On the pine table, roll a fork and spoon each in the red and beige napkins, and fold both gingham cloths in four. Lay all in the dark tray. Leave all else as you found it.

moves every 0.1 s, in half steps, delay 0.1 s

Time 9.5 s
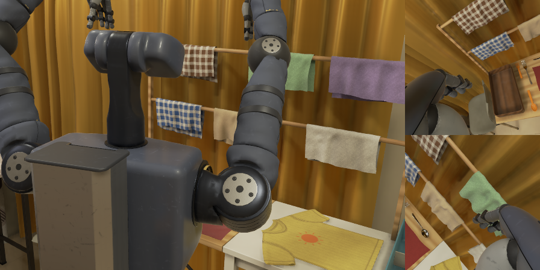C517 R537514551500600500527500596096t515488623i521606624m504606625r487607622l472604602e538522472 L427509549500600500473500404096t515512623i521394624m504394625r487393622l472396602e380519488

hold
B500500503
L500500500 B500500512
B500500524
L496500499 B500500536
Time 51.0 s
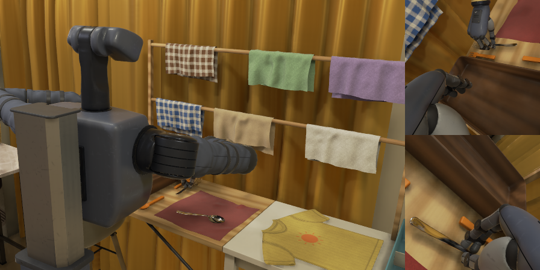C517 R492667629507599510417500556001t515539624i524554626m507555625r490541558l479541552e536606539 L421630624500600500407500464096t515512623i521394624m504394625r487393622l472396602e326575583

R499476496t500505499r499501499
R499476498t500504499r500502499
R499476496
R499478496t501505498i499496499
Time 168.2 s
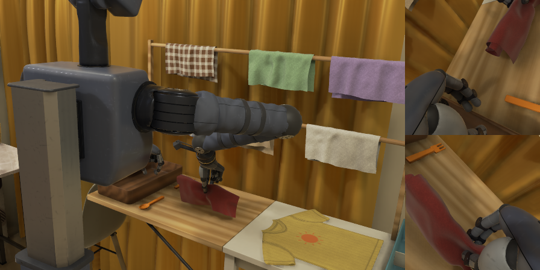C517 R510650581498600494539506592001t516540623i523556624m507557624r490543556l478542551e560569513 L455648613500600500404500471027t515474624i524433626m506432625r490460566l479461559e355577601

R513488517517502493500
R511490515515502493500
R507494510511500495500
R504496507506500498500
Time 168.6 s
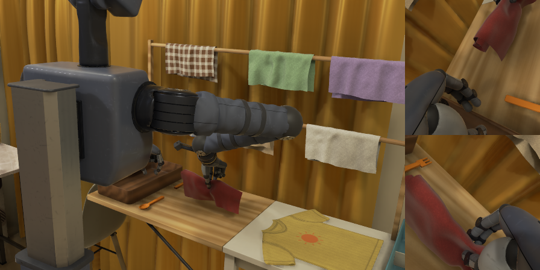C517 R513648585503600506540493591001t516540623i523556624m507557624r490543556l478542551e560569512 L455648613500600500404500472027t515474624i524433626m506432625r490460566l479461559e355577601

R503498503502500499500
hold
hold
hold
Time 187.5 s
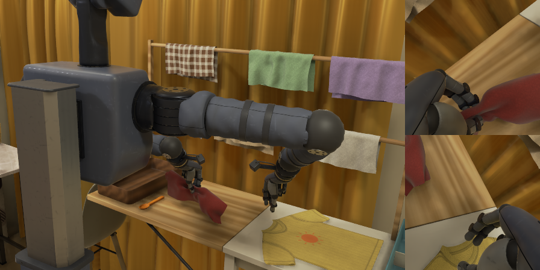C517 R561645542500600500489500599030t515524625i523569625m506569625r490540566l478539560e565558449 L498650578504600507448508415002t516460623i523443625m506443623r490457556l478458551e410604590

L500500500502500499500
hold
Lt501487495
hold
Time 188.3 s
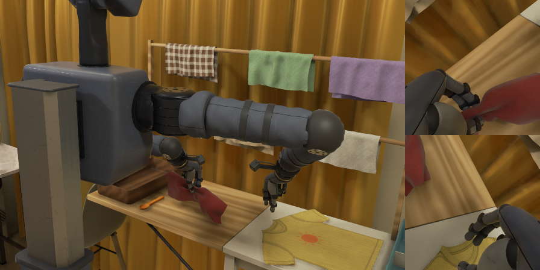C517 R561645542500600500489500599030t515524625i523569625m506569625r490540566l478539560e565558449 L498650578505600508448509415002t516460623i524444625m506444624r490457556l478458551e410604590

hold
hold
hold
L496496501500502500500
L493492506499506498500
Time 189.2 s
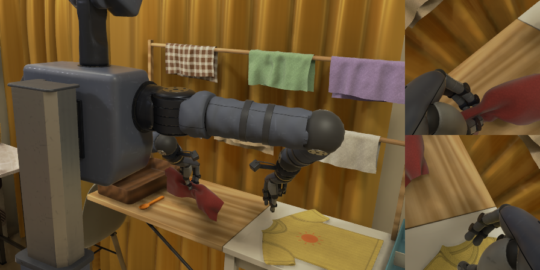C517 R561645542500600500489500599030t515524625i523569625m506569625r490540566l478539560e565558449 L496647581507600507441510420002t516460623i524444625m506444624r490457556l478458551e406603593

L473478527498522494500
L471478530496524495500e438466529
L469476530496524495500
L467476531498526494500
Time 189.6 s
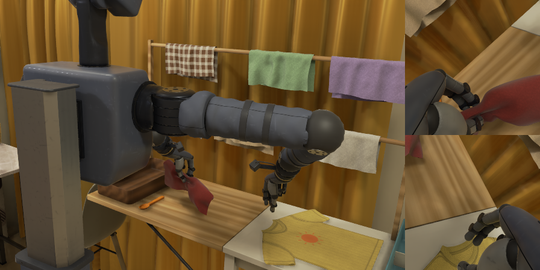C517 R561645542500600500489500599030t515524625i523569625m506569625r490540566l478539560e565558449 L490642587511599504429511431002t516460623i524444625m506444624r490457556l478458551e393597599

L467480531499526496500
L469484530499526496500
L471488530499526496500
L471492530499524496500
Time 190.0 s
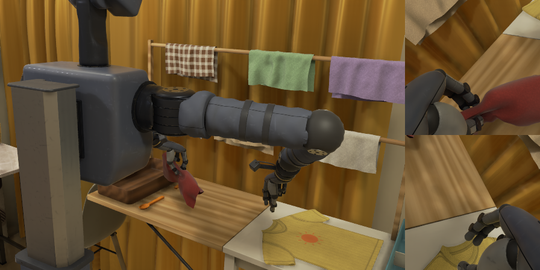C517 R561645542500600500489500599030t515524625i523569625m506569625r490540566l478539560e565558449 L483639593515599500417513446002t516460623i524444625m506444624r490457556l478458551e379590603

L474496531499524496500
L474498531499524496500e460460506
L474500533499526496500
L475500535499528496500
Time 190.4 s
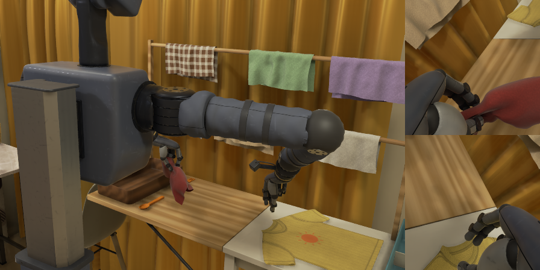C517 R561645542500600500489500599030t515524625i523569625m506569625r490540566l478539560e565558449 L477638600517599497408515463002t516460623i524444625m506444624r490457556l478458551e369582604

L475502535499530496500
L473500535499530496500
L476500537501528496500
L477500536501526496500e492484500
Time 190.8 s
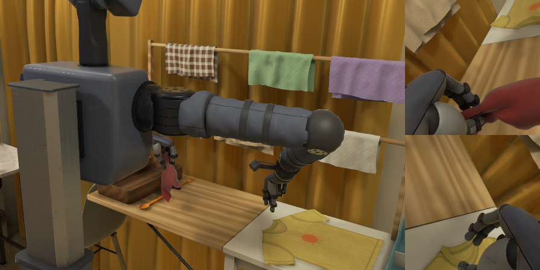C517 R561645542500600500489500599030t515524625i523569625m506569625r490540566l478539560e565558449 L472638608519598493403517484001t516460623i524444625m506444624r490457556l478458551e363571606

L477500536499528496500
L477502534499530496500
L477502534499528496500
L476502532498528494500
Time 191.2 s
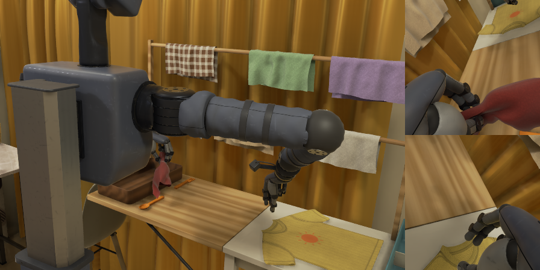C517 R561645542500600500489500599030t515524625i523569625m506569625r490540566l478539560e565558449 L467639616520597489402520505001t516460623i524444625m506444624r490457556l478458551e361572605

L478500530498526494500
L477502528499522496500
L476504526499520496500
L478506523498520494500
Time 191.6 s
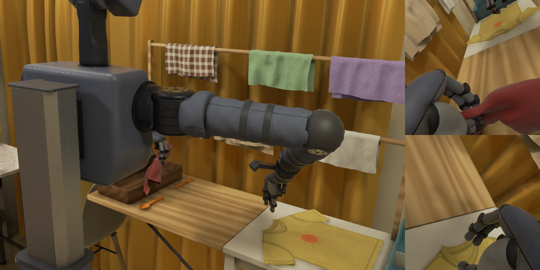C517 R561645542500600500489500599030t515524625i523569625m506569625r490540566l478539560e565558449 L461639622521596484405524522001t516460623i524444625m506444624r490457556l478458551e362579603

L476510526498520494500
L475516528499518496500
L476518526499518496500e524508503
L476520524498518494500
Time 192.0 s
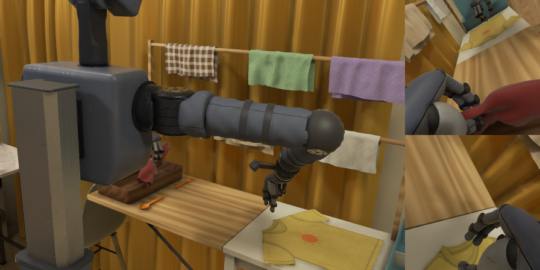C517 R561645542500600500489500599030t515524625i523569625m506569625r490540566l478539560e565558449 L456642628522595480411528535001t516460623i524444625m506444624r490457556l478458551e365582603

L478520523498516494500
L477522522497514497500
L481520520497512497500
L484516517497510497500
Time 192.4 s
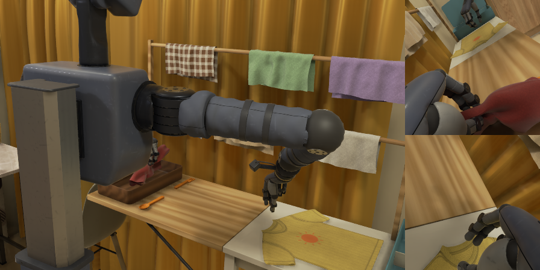C517 R561645542500600500489500599030t515524625i523569625m506569625r490540566l478539560e565558449 L451647633523594475417533545001t516460623i524444625m506444624r490457556l478458551e371585603

L489510512499508498500
L493506506500506500500
L497504503
hold
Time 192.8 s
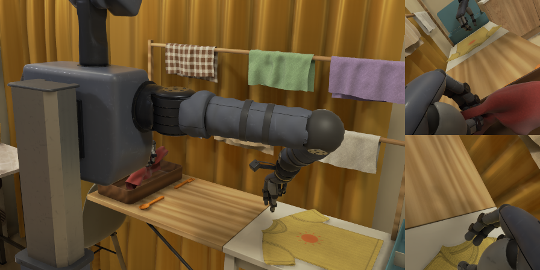C517 R561645542500600500489500599030t515524625i523569625m506569625r490540566l478539560e565558449 L449649635524593473420535549001t516460623i524444625m506444624r490457556l478458551e377587604

hold
hold
hold
hold
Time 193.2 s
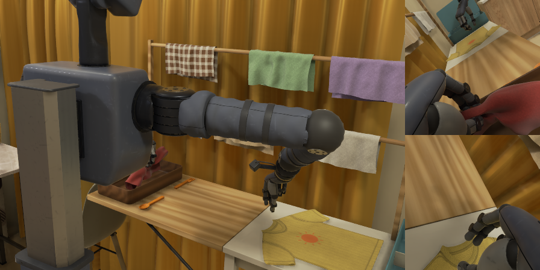C517 R561645542500600500489500599030t515524625i523569625m506569625r490540566l478539560e565558449 L449649635523593473420534549001t516460623i524444625m506444624r490457556l478458551e378587604

hold
hold
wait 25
L498502501499502496500
L494508502496502495500
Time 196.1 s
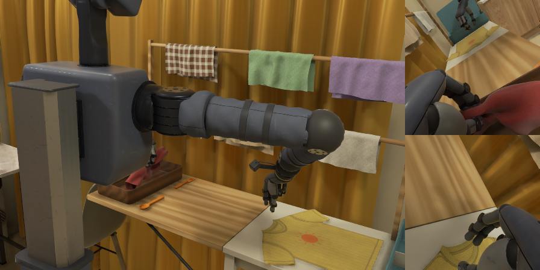C517 R561645542500600500489500599030t515524625i523569625m506569625r490540566l478539560e565558449 L449649635523593473420534549001t516460623i524444625m506444624r490457556l478458551e378587604

L492514502494502493500
L490518503493502492500
L490520503495502491500
L489518505496500493500
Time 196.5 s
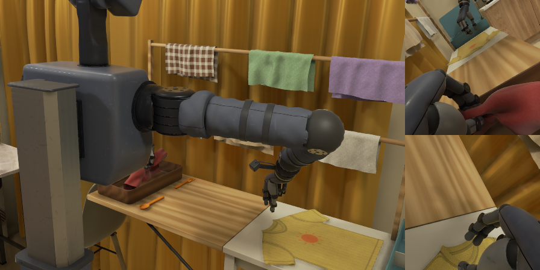C517 R561645542500600500489500599030t515524625i523569625m506569625r490540566l478539560e565558449 L448652636528591469423540549001t516460623i524444625m506444624r490457556l478458551e382590603

L490516507
L488514508500500500500
L486514508
L483512512502500501500
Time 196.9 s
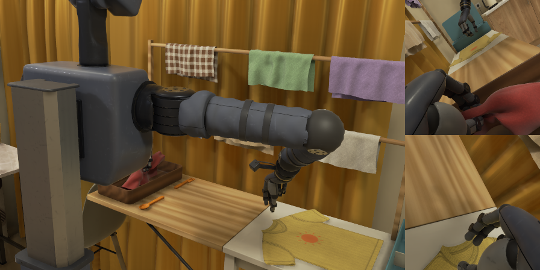C517 R561645542500600500489500599030t515524625i523569625m506569625r490540566l478539560e565558449 L445656637531589467424544548001t516460623i524444625m506444624r490457556l478458551e388592602

L481512514
L482510510503500503500e561496494
L490504503e529498498
hold
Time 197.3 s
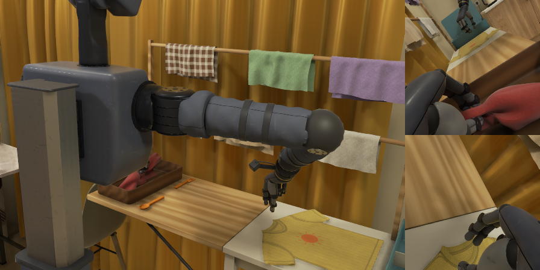C517 R561645542500600500489500599030t515524625i523569625m506569625r490540566l478539560e565558449 L441658640530590469424542549001t516460623i524444625m506444624r490457556l478458551e399592601

L498500501
L498500501
L498500501500500500500
hold
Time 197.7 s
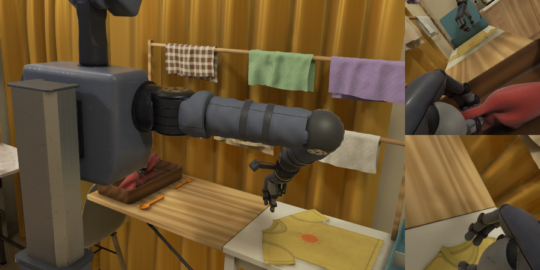C517 R561645542500600500489500599030t515524625i523569625m506569625r490540566l478539560e565558449 L441659640530591470423542549001t516460623i524444625m506444624r490457556l478458551e399592601

hold
hold
hold
hold
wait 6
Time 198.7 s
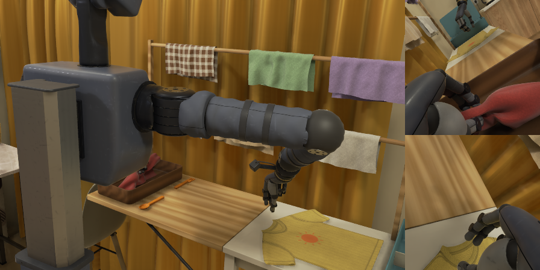C517 R561645542500600500489500599030t515524625i523569625m506569625r490540566l478539560e565558449 L441659640530591470423542549001t516460623i524444625m506444624r490457556l478458551e398592601

hold
hold
hold
hold
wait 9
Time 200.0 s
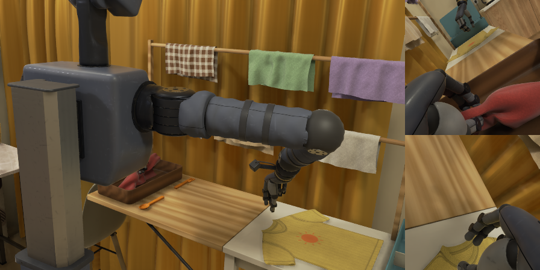C517 R561645542500600500489500599030t515524625i523569625m506569625r490540566l478539560e565558449 L441659640530591470423542549001t516460623i524444625m506444624r490457556l478458551e398592601

hold
hold
hold
hold
Le516500497
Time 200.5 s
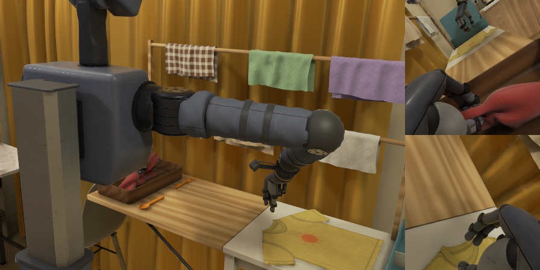C517 R561645542500600500489500599030t515524625i523569625m506569625r490540566l478539560e565558449 L441659640530591470423542549001t516460623i524444625m506444624r490457556l478458551e398592601

Le522500497
Le513504500
L501498502e502504501
L501500502e501502502
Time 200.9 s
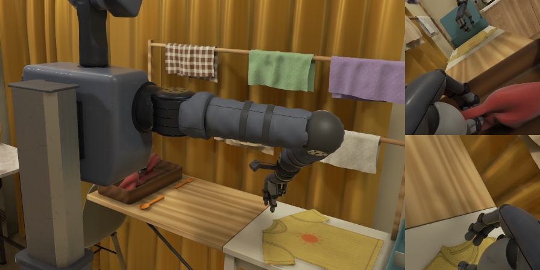C517 R561645542500600500489500599030t515524625i523569625m506569625r490540566l478539560e565559449 L441659640530590470423542549001t516460623i524444625m506444624r490457556l478458551e401592601

Le501500502
hold
hold
hold
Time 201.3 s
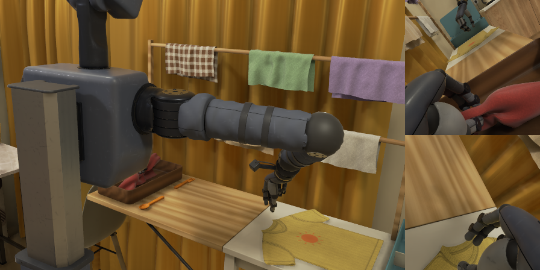C517 R561645542500600500489500599030t515524625i523569625m506569625r490540566l478539560e565559448 L441659640530590470424542549001t516460623i524444625m506444624r490457556l478458551e402592601

hold
hold
hold
hold
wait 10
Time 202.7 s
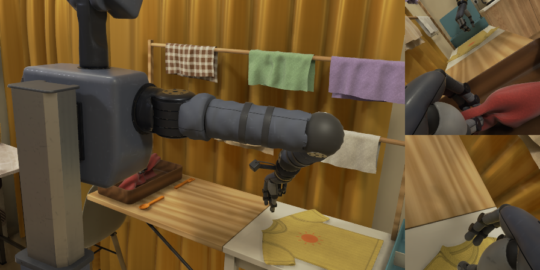C517 R561645542500600500489500599030t515524625i523569625m506569625r490540566l478539560e565559448 L441659640530590470424542549001t516460623i524444625m506444624r490457556l478458551e402592601

hold
hold
hold
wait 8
L498500501e468502505
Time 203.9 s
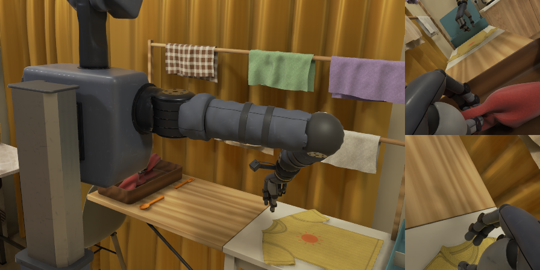C517 R561645542500600500489500599030t515524625i523569625m506569625r490540566l478539560e565559448 L441659640530590470424542549001t516460623i524444625m506444624r490457556l478458551e402592601

L494502502501500504500e438502508
L489504503504500507500
L489504505507500508500
L489506505507500510500
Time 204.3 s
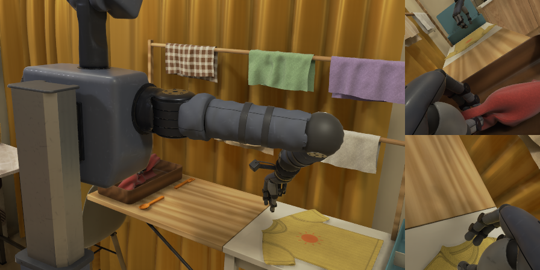C517 R561645542500600500489500599030t515524625i523569625m506569625r490540566l478539560e565559448 L439660641526592472422538550001t516460623i524444625m506444624r490457556l478458551e392592602

L490506507509500510500
L488506508510498512500
L488506508510498514500
L488506508513500517500
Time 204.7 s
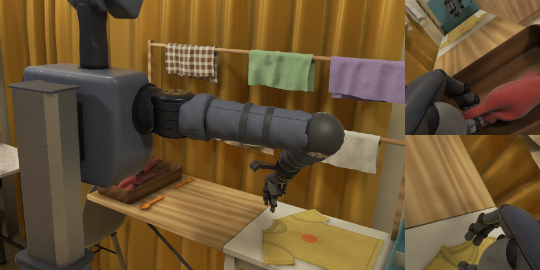C517 R561645542500600500489500599030t515524625i523569625m506569625r490540566l478539560e565559448 L437662643518596478419527552001t516460623i524444625m506445624r490457556l478458551e385591603

L488506508513500517500
L490506507510500514500
L493504504509500510500
hold
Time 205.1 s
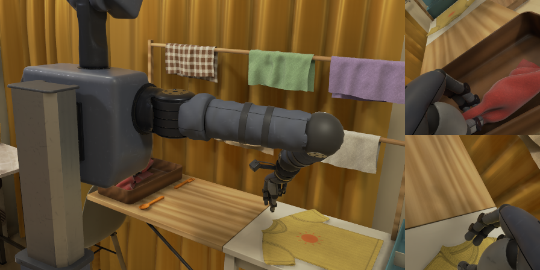C517 R561645542500600500489500599030t515524625i523569625m506569625r490540566l478539560e565559448 L434663645507599487417513554001t516460623i524444625m506445624r490457556l478458551e380589604

L498500501
L500500500500500500500
hold
hold
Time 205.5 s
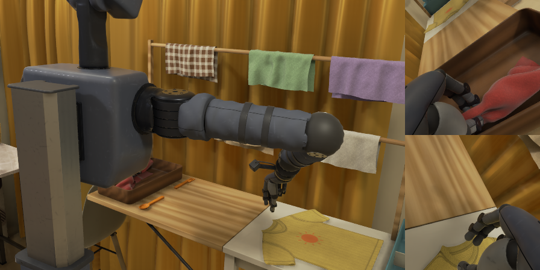C517 R561645542500600500489500599030t515524625i523569625m506569625r490540566l478539560e565559448 L434663645505599488416511554001t516460623i524444625m506445624r490457556l478458551e378588604

hold
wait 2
L500500500503500503500
L500500500507500508500
L500500500510500514500
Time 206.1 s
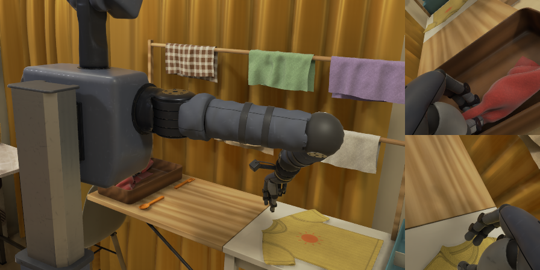C517 R561645542500600500489500599030t515524625i523569625m506569625r490540566l478539560e565559448 L434664645504599489416510554001t516460623i524444625m506445624r490457556l478458551e378588604

L502502499513500517500
L501502498517500520500e488476508
L501504498517500522500
L502504499517500522500
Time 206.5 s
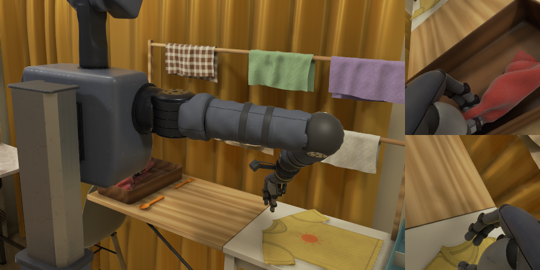C517 R561645542500600500489500599030t515524625i523569625m506569625r490540566l478539560e565559448 L433664645492600499416494554001t516460623i524444625m506445623r490457556l478458551e375584605

L501504498517502522500
L503502497517502520500
L503504497517502520500
L505504496517502522500
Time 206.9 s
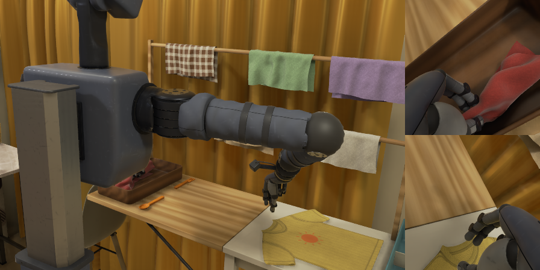C517 R561645542500600500489500599030t515524625i523569625m506569625r490540566l478539560e565559448 L433665645475596512419473552001t516460623i524444625m506445623r490457556l478458551e375580606

L505504496520500523500e522478510
L505504496520500525500
L505506494518502524500
L505504496515502521500
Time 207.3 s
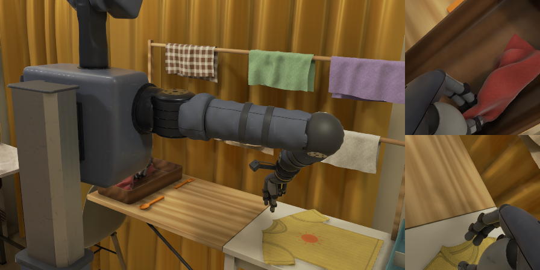C517 R561645542500600500489500599030t515524625i523569625m506569625r490540566l478539560e565559448 L434666645459588525426452547001t516460623i524444625m506445624r490457556l478458551e380576608

L503504497513502517500
L501502498510500514500
L501502498507500508500
hold
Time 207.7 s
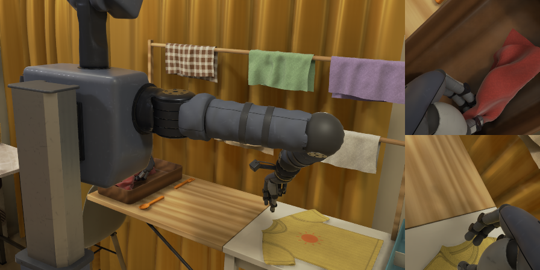C517 R561645542500600500489500599030t515524625i523569625m506569625r490540566l478539560e565559448 L434666644448578534434438542001t516460623i524445625m506445624r490457556l478458551e385575609

L500500500i498507498
hold
hold
hold
L500500500497500497500
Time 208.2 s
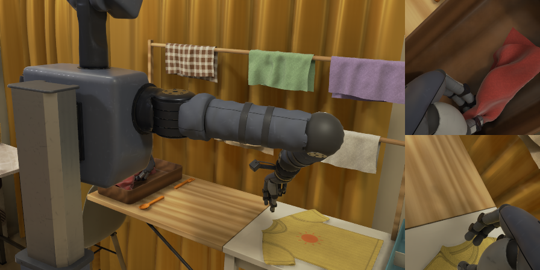C517 R561645542500600500489500599030t515524625i523569625m506569625r490540566l478539560e565559448 L434666644447577535435436542001t516460623i523445625m506445624r490457556l478458551e386575609

L498500501494500493500t500491497i499505498m500503499r500501501l500501501
L496500501492500488500t499500499i500498499m500498500r500502504l501502505
L496498501490500482500t499508501i500493500m500493501r500501506
L496498501488500481500t499510501i500492500m500492501r500502508l501502507
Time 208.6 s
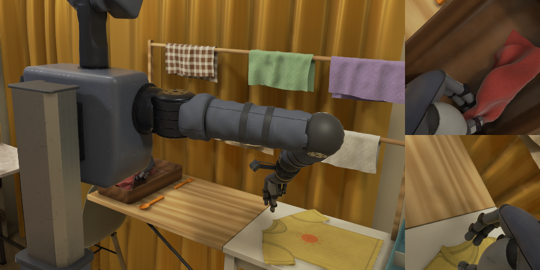C517 R561645542500600500489500599030t515524625i523569625m506569625r490540566l478539560e565559448 L434667644451581532432441544002t516460623i523444625m506444624r490458557l478459552e384576608

L496500501488500483500i500493501
L498500501489500485500t500513501i500487501m500489501l500501504
L500498500490500486500t500512500m500489500r500500502
L498498501492500486500t500509500
